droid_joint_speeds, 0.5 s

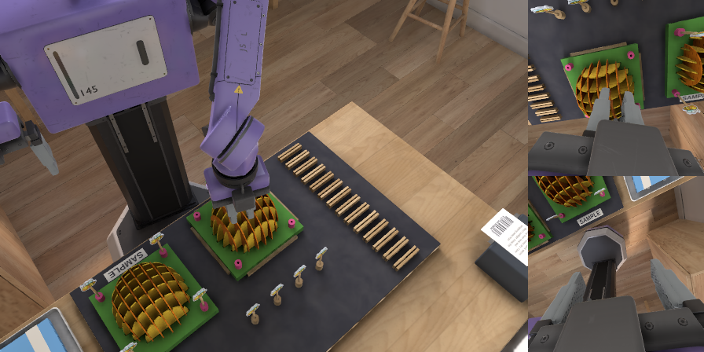R joints 153 59 61 127 91 116 -157, 340 -199 302, 0 0 -100, 0 -100 0, 94. L joints 151 4 26 103 -3 -62 42, 477 106 170, 0 0 -100, -14 -99 0, 20. Torso joints 762. Base. Camera 847 -24 847, -51 24 -82, 44 90 -1

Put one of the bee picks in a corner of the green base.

[0.00, 0.00, 0.00, 0.00, 0.00, 0.00, 0.00, 0.00, -0.19, 0.25, 0.02, -0.20, -0.21, -0.20, -0.66, 0.79, 0.000, 0.000, 0.000, 0.000]
